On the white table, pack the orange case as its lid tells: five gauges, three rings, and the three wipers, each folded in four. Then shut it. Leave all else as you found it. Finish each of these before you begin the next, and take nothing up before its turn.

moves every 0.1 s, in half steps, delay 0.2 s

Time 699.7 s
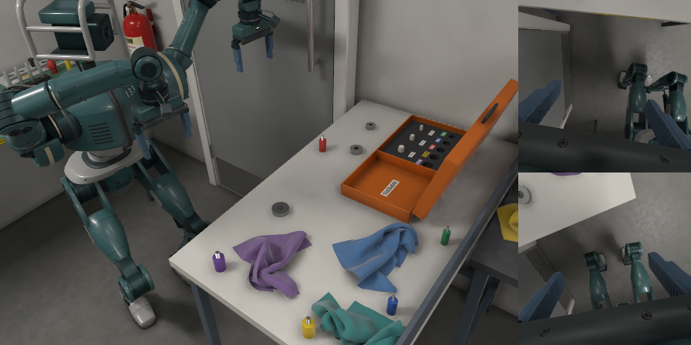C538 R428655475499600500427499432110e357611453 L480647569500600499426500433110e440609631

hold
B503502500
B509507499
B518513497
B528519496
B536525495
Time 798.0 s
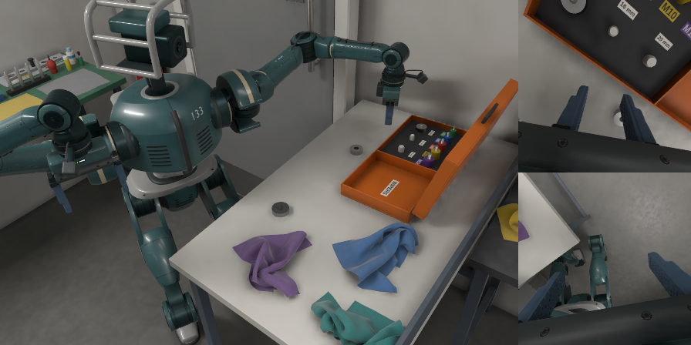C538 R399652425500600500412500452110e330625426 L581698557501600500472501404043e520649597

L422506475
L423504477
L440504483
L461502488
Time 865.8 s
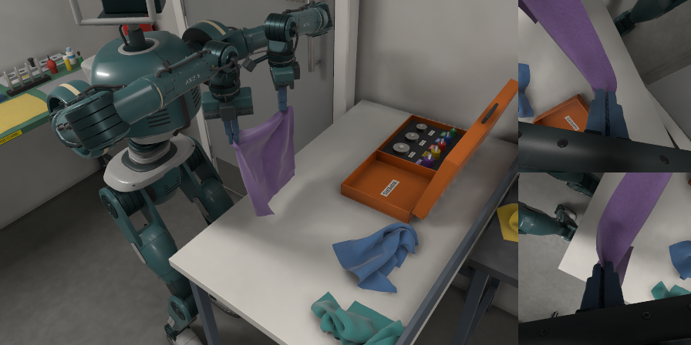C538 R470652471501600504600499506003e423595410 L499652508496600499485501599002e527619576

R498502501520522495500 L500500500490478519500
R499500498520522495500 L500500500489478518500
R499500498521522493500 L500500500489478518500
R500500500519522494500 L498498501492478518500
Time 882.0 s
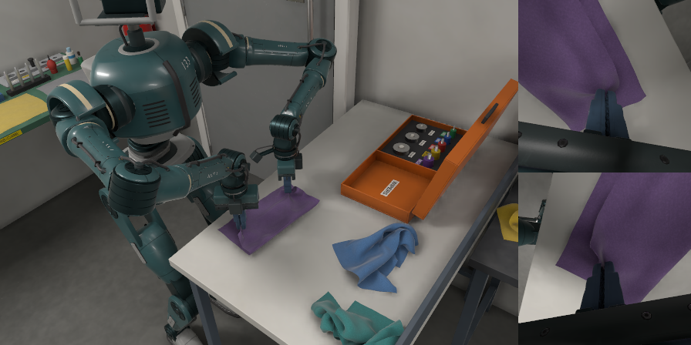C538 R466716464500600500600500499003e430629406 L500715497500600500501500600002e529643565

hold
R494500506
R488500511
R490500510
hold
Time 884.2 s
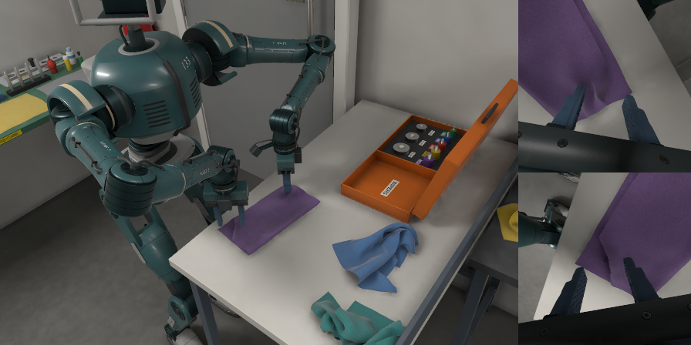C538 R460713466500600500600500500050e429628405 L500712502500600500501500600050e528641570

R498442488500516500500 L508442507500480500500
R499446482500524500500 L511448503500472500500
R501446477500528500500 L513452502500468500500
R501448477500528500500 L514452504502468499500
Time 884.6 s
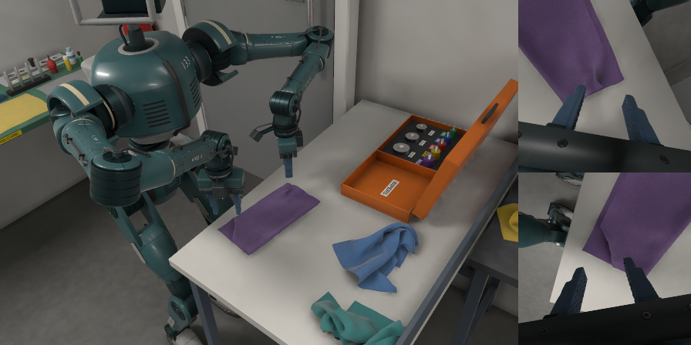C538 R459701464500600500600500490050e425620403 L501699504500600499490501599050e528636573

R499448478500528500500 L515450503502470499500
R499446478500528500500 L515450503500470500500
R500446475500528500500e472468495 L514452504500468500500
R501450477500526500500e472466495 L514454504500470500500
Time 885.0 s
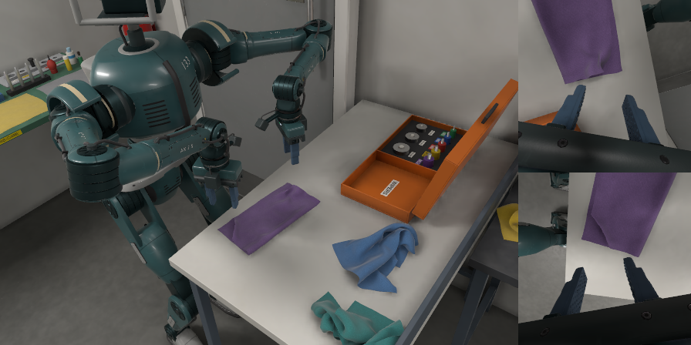C538 R459689459501600500595499469050e419614399 L504689504500600500467500594050e528632575

R500462484501520502500 L511464503500478500500
R500474488501514502500 L507476501500484500500
L504488500
R499498498
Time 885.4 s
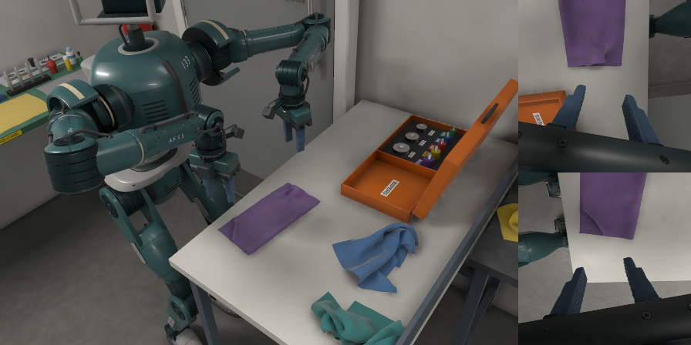C538 R459679454500600500588500452050e412607398 L507679505500600499448501585050e527628578

R500500500
hold
R500500500 L499502498500498500520
R496502498499502498500 L495502496500490500500
R495502496501504497500 L493504492500482500500
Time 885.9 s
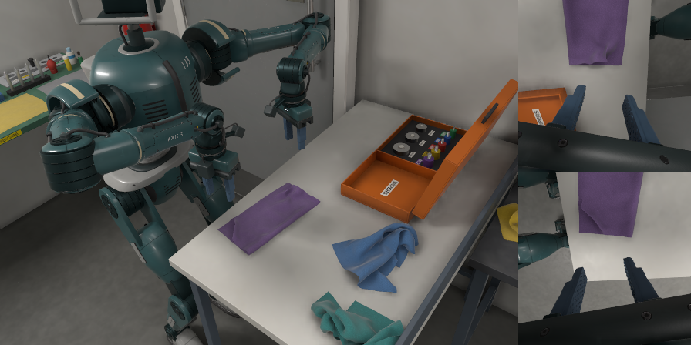C538 R459679454500600500588500452050e412607398 L507679505500600499447501585050e527627578

R492502493505506497500 L490506487500476500500e504494482
R489504493505508497500 L488506484500470500500
R489504493504508495500 L486506483500468500500
R491504492504508495500 L486506483500466500500
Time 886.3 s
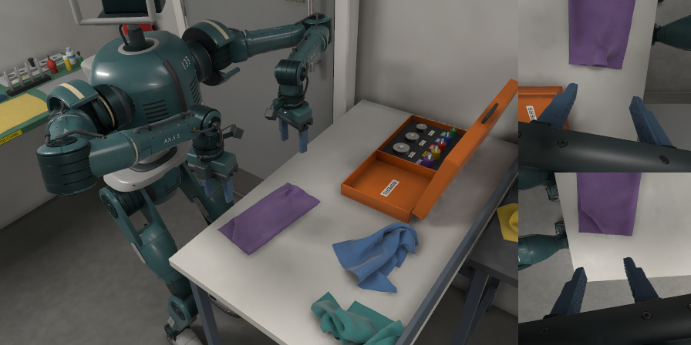C538 R458679453501600501586500449050e409608397 L506680504500600500437501578070e528627575

R489504493505508497500 L486506483500466500500
R489504493507506496500 L487506482500466500500
R491502492506506494500 L488508484500468500500
R491502492504508495500 L487508485500468500500
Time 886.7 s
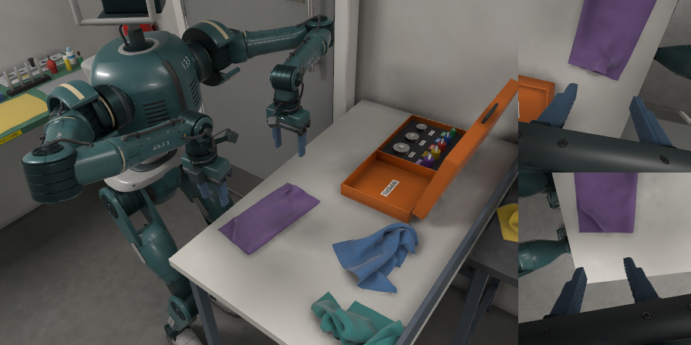C538 R455680451505600505583499444050e403609394 L503681500500600500419500559070e529627570

R491502492504508495500 L486506483500468500500
R489504493504506495500 L487506482500466500500
R489504493505508497500 L488506484500466500500
R491502492505508497500 L487506485500468500500
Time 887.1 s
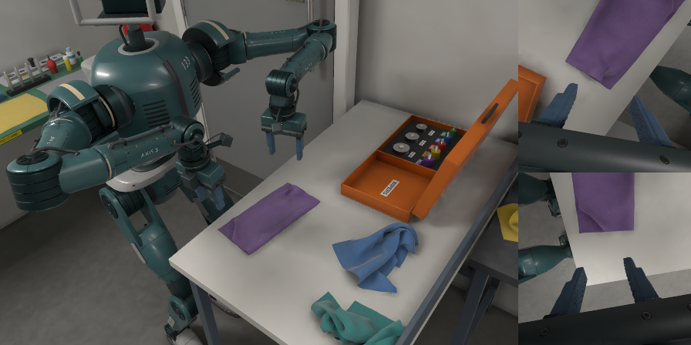C538 R453680450509599509580498440050e397611392 L500682496500600500407500538070e530628565

R491502492504506495500 L486506483500468500500e502496476
R489504493504506495500 L486506483500466500500
R488504491504508495500 L488506484500466500500
R491504492505508497500 L488508484500468500500
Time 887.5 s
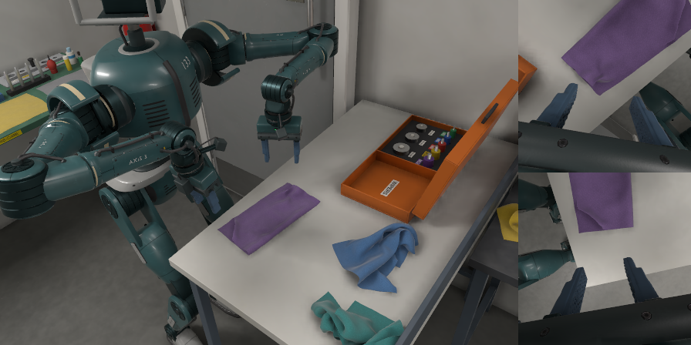C538 R451681448512599512576498436050e391613390 L497684492500600500401500513070e531629559

R491502492505508497500 L486508483500468500500
R491502492504508495500 L486506483498466501500
R489504493504506495500 L487506485498466501500
R489504493506506494500 L487506485500468500500
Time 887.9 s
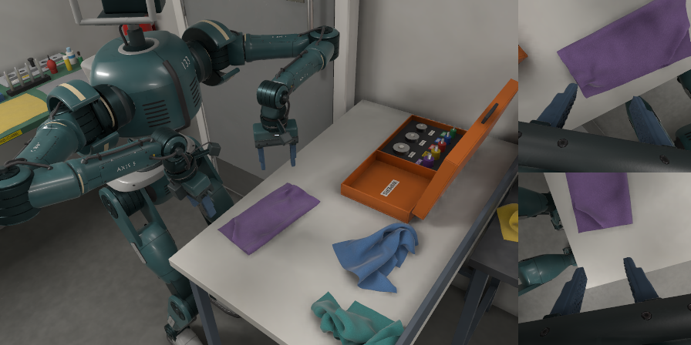C538 R449682446516598514572498431050e384615389 L494685488500600500401500487070e531629554

R490502490507508496500 L487506482500468500500
R490502490505508497500 L487506482500468500500
R489504493504506495500 L488506484500466500500
R489504493504506495500 L487508485500466500500e497496474
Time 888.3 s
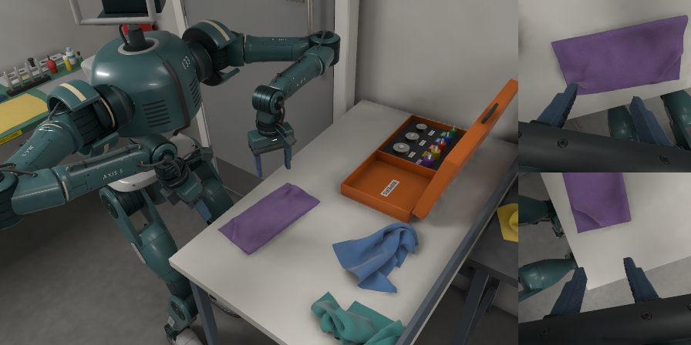C538 R446682444521596518568499427050e376618389 L491687485500600500407500463070e531631549

R491502492504508495500e468504504 L486508483500468500500e496498477
R491500492505508497500 L488504484500470500500
R494502494503506498500 L490504487500476500500
R495504496502504499500 L493506492500484500500
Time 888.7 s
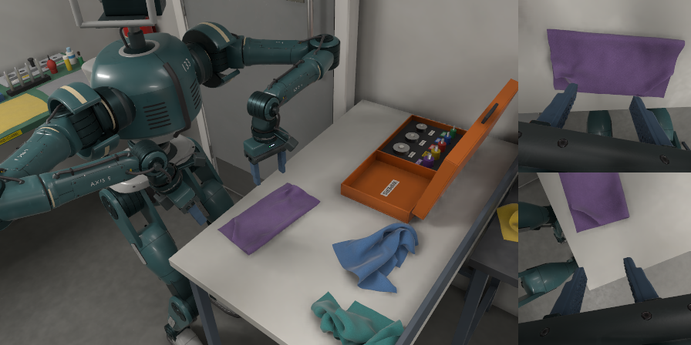C538 R444683442525595520564499423050e369620390 L488688481500600500420500440070e530631544

L497502495500492500500
hold
R500500500
hold
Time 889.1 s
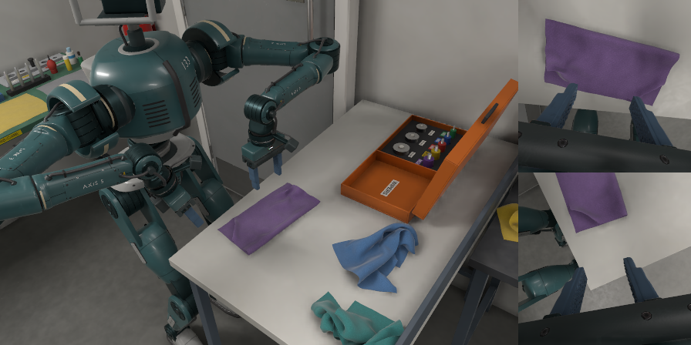C538 R443683441527594521562500421050e366621390 L487689479500600500428500430070e530632541

L501502502
L498514501
L497528499
L498542497
L499550498
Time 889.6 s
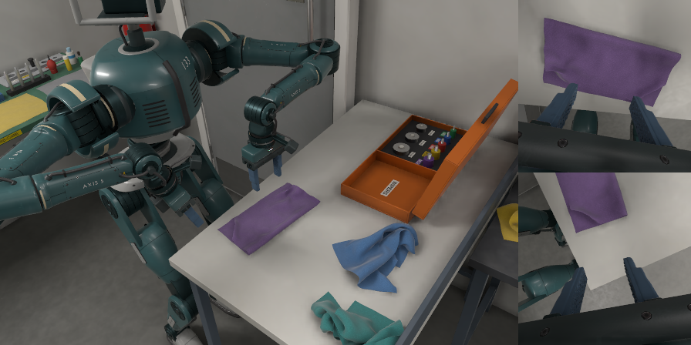C538 R443683441526594520562500421050e366621390 L486691479500600500428500430070e529633541

L497554499
L496554498
L496556498
L499554498
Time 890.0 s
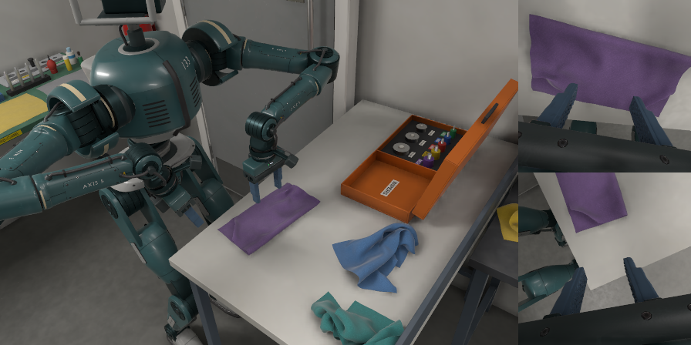C538 R443683441526594520562500421050e366621390 L486702478500600500428500430070e529638540

L499554498e496520498
L499552498
L500540500
L500526500
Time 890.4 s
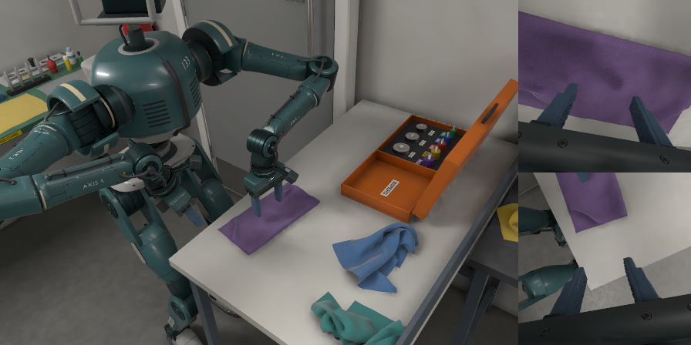C538 R443683441526594520562500421050e366621390 L486714478500600500428500430070e528644539

L500512500498500501500
hold
hold
L500500500
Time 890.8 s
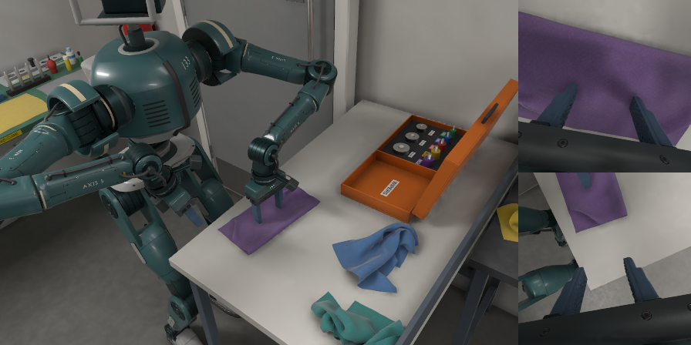C538 R443683441526594520562500421050e366621390 L486719478499600500428499430070e527647539

hold
L500504500
L500506500
L500506500
L500506500
L498508501
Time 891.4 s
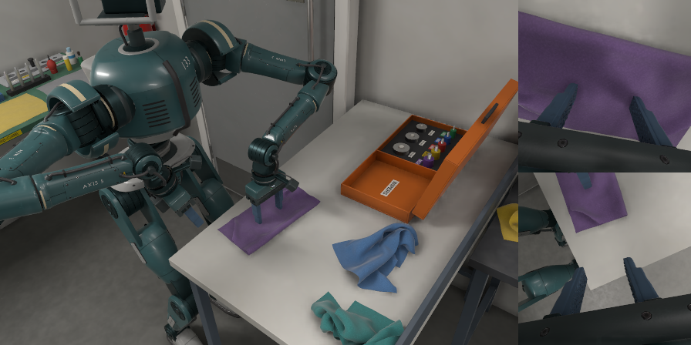C538 R443683441526594520562500421050e366621390 L486720478499600500428499430070e527648539

L498508501
hold
hold
L500508500500500500490
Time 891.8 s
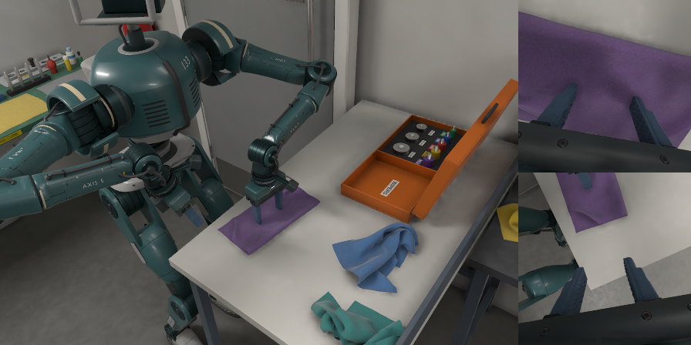C538 R443683441527594520562500421050e366620390 L486720478500600500428500430070e527648539

L500508500500500500490
L499506503501500502490
L499506503501500502490
L499506503500500500490
L498508501500500500490
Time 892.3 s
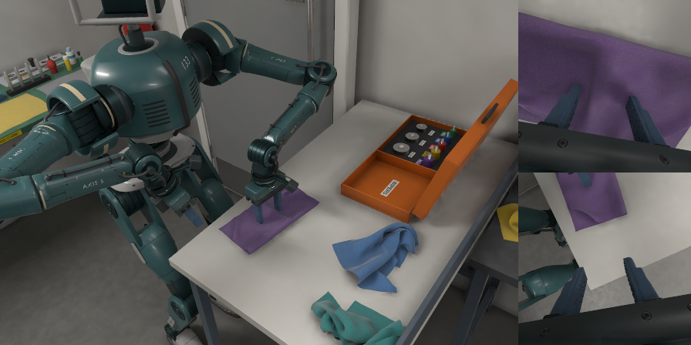C538 R443683441526594520562500421050e366621390 L486720478500600500428500430059e527648539

L498506501501500502490
L499506503501500502490
L501508502500500500490
L499508503500500500490
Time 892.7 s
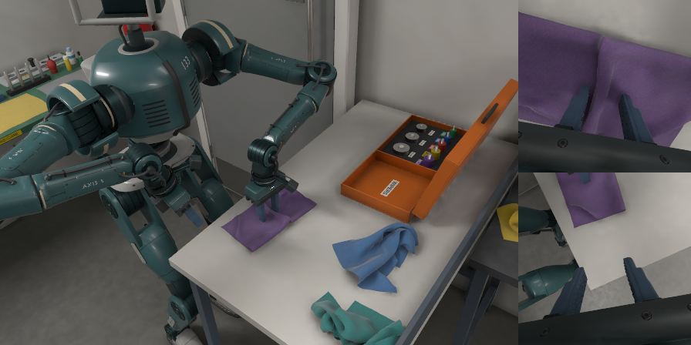C538 R443683441527594520562500421050e366621390 L486720478500600500428500430040e527648539

L498506501500500500490
L498506501501500502490
L499508503501500502490
L501508502500500500494
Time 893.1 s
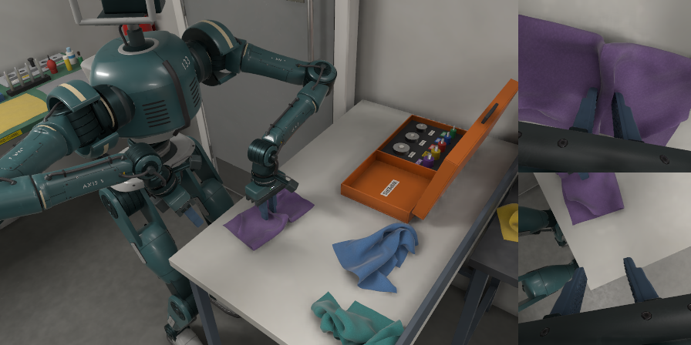C538 R443683441527594520562500421050e366621390 L486720478500600499428500430021e527648539

L501506502500500500494
hold
hold
L499508503
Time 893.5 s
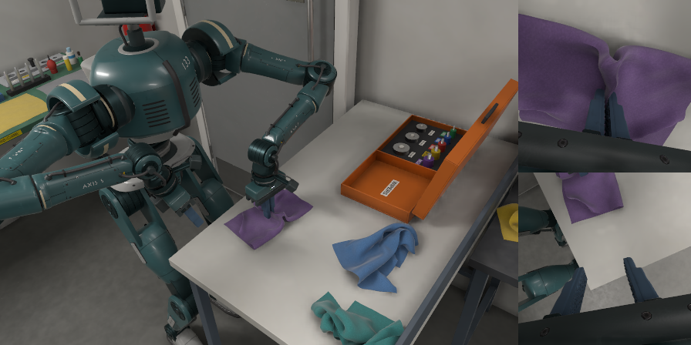C538 R443683441527594520562500421050e366621390 L486720478500600499428499430004e527648539

hold
hold
hold
L499506503
hold
hold
hold
L498508501
hold
hold
L499506503
hold
hold
L499508503
hold
hold
hold
hold
L499506503
hold
hold
L499508503
hold
hold
hold
hold
hold
L499506503
hold
hold
L499508503
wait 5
L499506503
hold
hold
hold
L499498503
L499488503
L500474500
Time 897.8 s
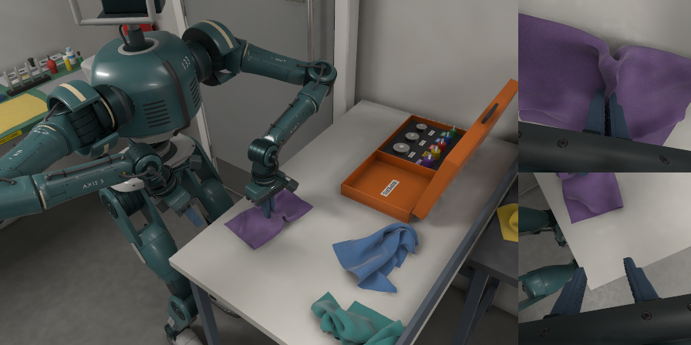C538 R443683441526594520562500421050e366621390 L486720478500600499428499430004e527648539

L502464499
L502462499
L500464500
L500464500
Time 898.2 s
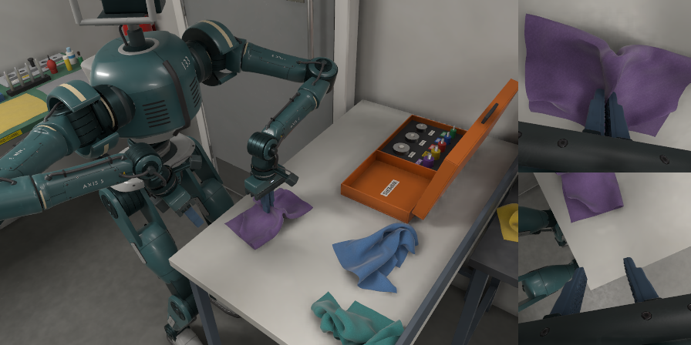C538 R443683441526594520562500421050e366621390 L486714478500600499428499430004e527646540

L499464498
L500464500
L500464500
L500464500
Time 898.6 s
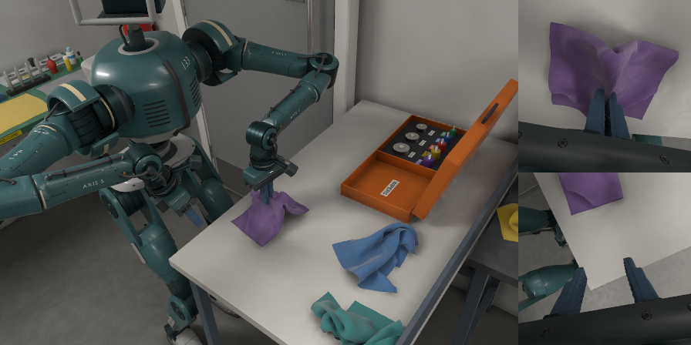C538 R443683441526594520562500421050e366621390 L486706478500600499428499430004e528642540

L500464500
L500464500
L500464500e502472496
L502464499e501476497
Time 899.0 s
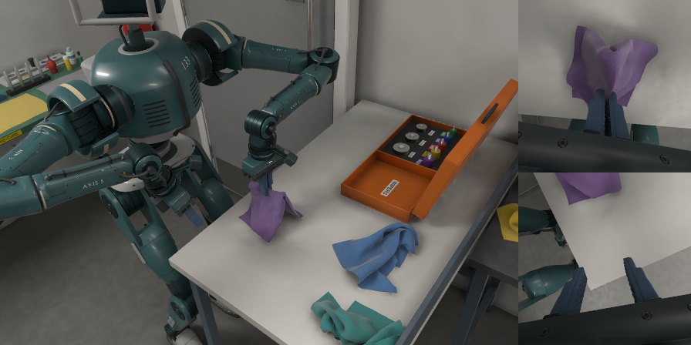C538 R443683441526594520562500421050e366621390 L486698478500600499428499430004e529639540

L500464500e500484500
L500474500e502486499
L500484500
L500490500
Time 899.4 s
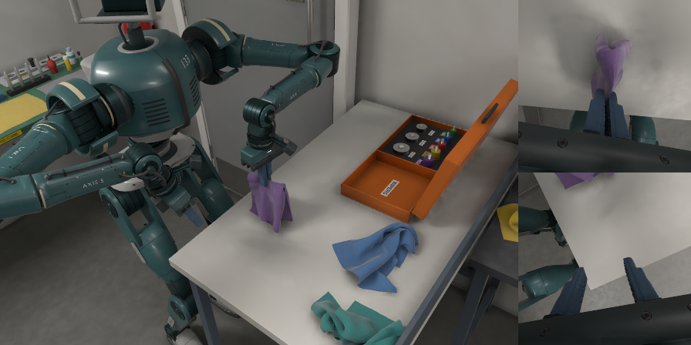C538 R443684441526594520562500421050e366621390 L486690478500600499428499430004e529633540

hold
hold
hold
hold
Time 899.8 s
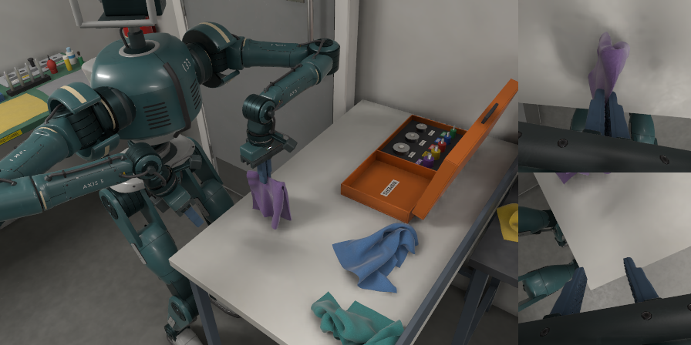C538 R443683441526594520562500421050e365621390 L486689478500600499428499430004e529632540

hold
hold
hold
hold
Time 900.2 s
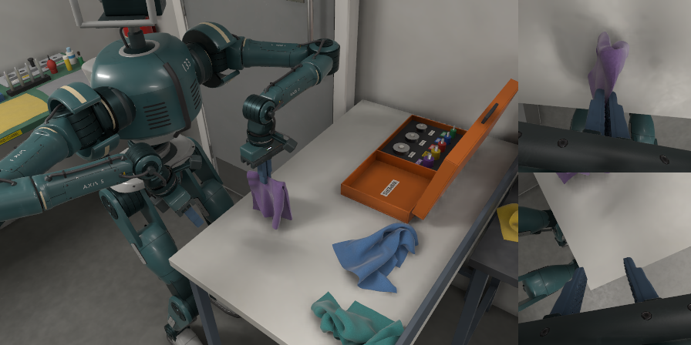C538 R443683441526594520562500421050e365621390 L486689478500600499428499430004e529632540

hold
L502496499
L511472491
L521444481
